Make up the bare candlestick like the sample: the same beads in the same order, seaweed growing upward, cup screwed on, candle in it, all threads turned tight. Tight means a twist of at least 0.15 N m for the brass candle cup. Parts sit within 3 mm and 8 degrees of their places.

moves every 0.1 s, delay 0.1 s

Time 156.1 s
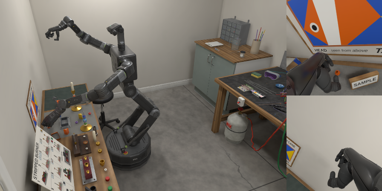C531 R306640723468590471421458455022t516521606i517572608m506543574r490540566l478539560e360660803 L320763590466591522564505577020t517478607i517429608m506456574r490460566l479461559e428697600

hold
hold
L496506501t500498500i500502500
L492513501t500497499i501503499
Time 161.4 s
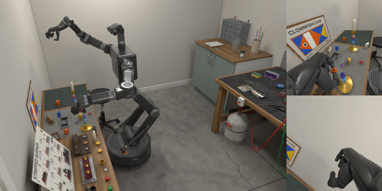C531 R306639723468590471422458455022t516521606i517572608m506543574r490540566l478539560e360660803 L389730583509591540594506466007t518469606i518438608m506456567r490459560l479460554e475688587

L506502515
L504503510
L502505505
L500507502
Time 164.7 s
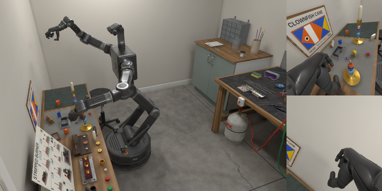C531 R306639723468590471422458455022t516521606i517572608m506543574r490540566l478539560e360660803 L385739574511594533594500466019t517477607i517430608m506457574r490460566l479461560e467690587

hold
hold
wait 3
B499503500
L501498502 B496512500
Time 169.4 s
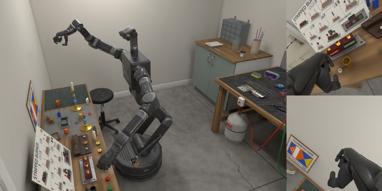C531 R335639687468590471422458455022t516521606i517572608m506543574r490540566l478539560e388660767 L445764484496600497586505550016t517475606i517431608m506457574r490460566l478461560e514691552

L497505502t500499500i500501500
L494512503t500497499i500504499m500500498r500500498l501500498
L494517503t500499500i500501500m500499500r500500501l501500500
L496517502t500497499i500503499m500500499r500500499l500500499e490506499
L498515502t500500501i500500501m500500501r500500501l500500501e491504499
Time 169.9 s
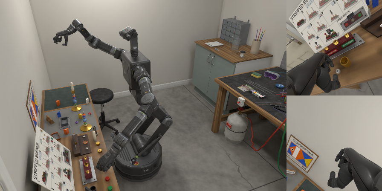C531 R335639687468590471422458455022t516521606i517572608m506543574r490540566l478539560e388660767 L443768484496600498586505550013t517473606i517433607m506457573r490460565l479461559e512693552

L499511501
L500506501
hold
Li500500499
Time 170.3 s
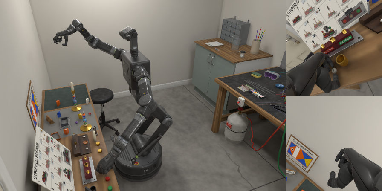C531 R335639687468590471422458455022t516521606i517572608m506543574r490540566l478539560e388660767 L443773484496600498586505550013t517473606i517433608m506457574r490460566l479461559e509694552

hold
hold
Lt500495500i500505500
hold
hold
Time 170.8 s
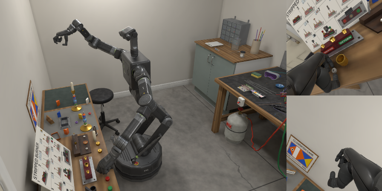C531 R335639687468590471422458455022t516521606i517572608m506543574r490540566l478539560e388660767 L443773484496600498586505550008t517470606i518437608m506457574r490460566l479461559e509694552

Li500505500
hold
Lt500498500i500503500
Lt501500500i500501499
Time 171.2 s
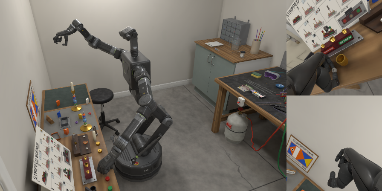C531 R335639687468590471422458455022t516521606i517572608m506543574r490540566l478539560e388660767 L443773484496600497586505550005t517468606i518440608m506457574r490460566l479461559e509694552

Lt501498499i501503498m500500497r500500497l500500498
L500494502l501500497
L500485502t501497499i501504499m500500497r500500497
L497475507t500497499i500504499m500500497r500500497l501499497
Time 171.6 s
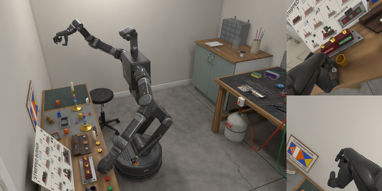C531 R335639687468590471422458455022t516521606i517572608m506543574r490540566l478539560e388660767 L443773484496600498586505550004t518468606i519440607m506457571r490460563l479461557e509694552

L493469518m500500497r500500497
L489465529i501505498m500500497r500500497l500500498
L486463536m500500497r500499497l500500498
L483461540
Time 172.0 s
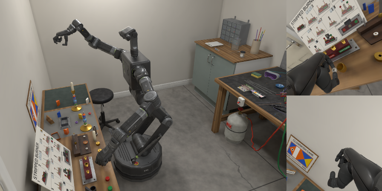C531 R335639687468590471422458455022t516521606i517572608m506543574r490540566l478539560e388660767 L440761492496600497586505550004t518467606i518441608m506457568r490460560l479460554e516688553

L482461542i500504498m500499498l500499499
L482461543
L482463543m500499499r499499499l500499499
L482464543
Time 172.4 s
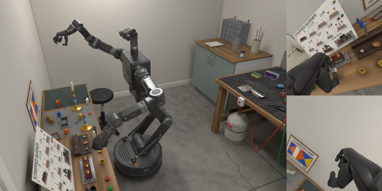C531 R335639687468590471422458455022t516521606i517572608m506543574r490540566l478539560e388660767 L433746508496600497586505550004t518467606i518441608m506456565r490459558l479459553e524684555

L480465544
L480466545
L479468546
L478471547
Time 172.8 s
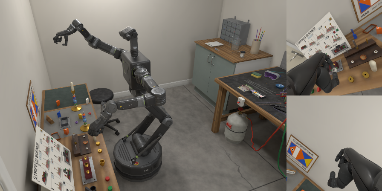C531 R335639687468590471422458455022t516521606i517572608m506543574r490540566l478539560e388660767 L426733525496600497586505550004t518467606i518441608m506455565r490458558l478459552e526683555

L476475549
L475482550
L474491551
L472503550
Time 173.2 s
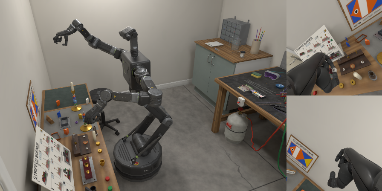C531 R335639687468590471422458455022t516521606i517572608m506543574r490540566l478539560e388660767 L417725544496600497586505550004t518467606i518441608m506455565r490458558l478459552e520684553

L471515548e465506493
L471522545
L471522544
L472515546
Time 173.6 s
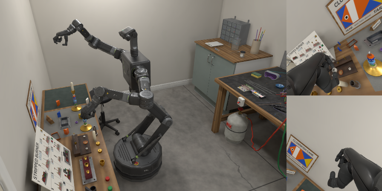C531 R335639687468590471422458455022t516521606i517572608m506543574r490540566l478539560e388660767 L405731562496600497586505550004t518467606i518441608m506455565r490458558l478459552e506686551

L474502546
L478492541
L484489531
L491491519
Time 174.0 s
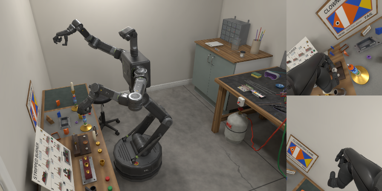C531 R335639687468590471421458455022t516521606i517572608m506543574r490540566l478539560e388660767 L396732578496600497586505550004t518467606i518441608m506455565r490458558l478459552e489690551

L497494509
hold
hold
hold
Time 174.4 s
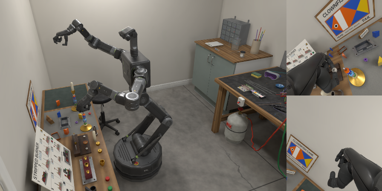C531 R335639687468590471422458455022t516521606i517572608m506543574r490540566l478539560e388660767 L394730582496600497586505550004t518467606i518441608m506455565r490458558l478459552e484690552

hold
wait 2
L502500500
hold
hold
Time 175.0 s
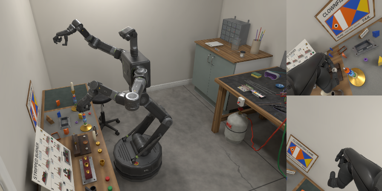C531 R335639687468590471421458455022t516521606i517572608m506543574r490540566l478539560e388660767 L394731581496600497586505550004t518467606i518441608m506455565r490458558l478459552e484690552

hold
R501499501 L497499507
L493499514e487498502
L491500517
L493501515
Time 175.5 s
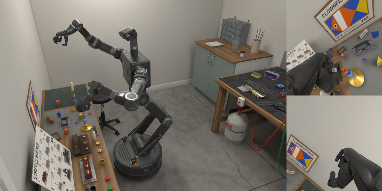C531 R335639687468590471422458455022t516521606i517572608m506543574r490540566l478539560e388660767 L393731584496600498586505550004t518467606i518441608m506455565r490458558l478459552e482690553

L496503509
L499505504
L501506500
L501507500
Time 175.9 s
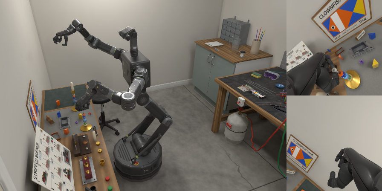C531 R335640687468590471421458455022t516521606i517572608m506543574r490540566l478539560e388660767 L391733588496600497586505550004t518467606i518441608m506455565r490458558l478459552e478691554

L501508501
L501509501
L501510501
L501510500
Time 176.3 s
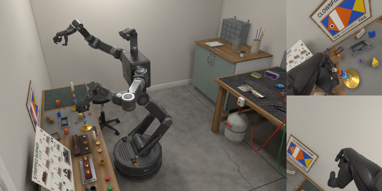C531 R335639687468590471421458455022t516521606i517572608m506543574r490540566l478539560e388660767 L391736588496600497586505550004t518467606i518441608m506455565r490458558l478459552e478692554

L501507500
hold
hold
L501499501
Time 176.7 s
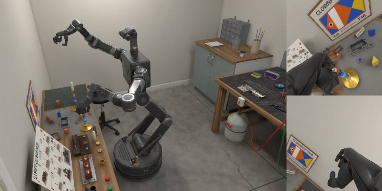C531 R335639687468590471421458455022t516521606i517572608m506543574r490540566l478539560e388660767 L391739587496600497586505550004t518467606i518441608m506455565r490458558l478459552e478693554

hold
Lt500498499i501502499
Lt500501500i500501500
Li500499500
Lt500502500i500498500
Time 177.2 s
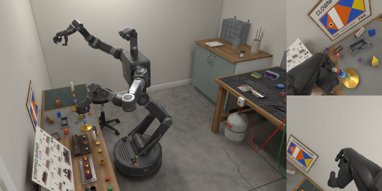C531 R335639687468590471422458455022t516521606i517572608m506543574r490540566l478539560e388660767 L391739588496600497586505550005t518467606i518440608m506455565r490458558l478459552e478693554

L503497497t500502500i500498499
L507494491t500503500i500497500
L511490484t500506501i499494500m500501503r500500502l500501502
L513487479t500504500m500501506r500500504l501502503
